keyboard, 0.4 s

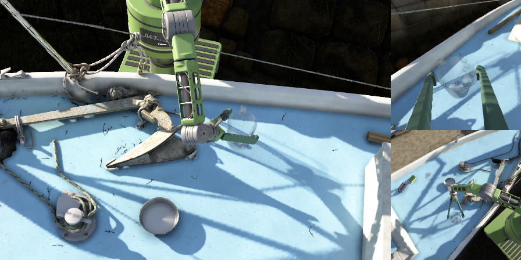R 262 1629 1047, 61 60 51, 63 0 -77, 138. Camera 1747, 4 85 53, 100 -5 0

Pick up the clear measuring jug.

> a1 f38 s1 x30
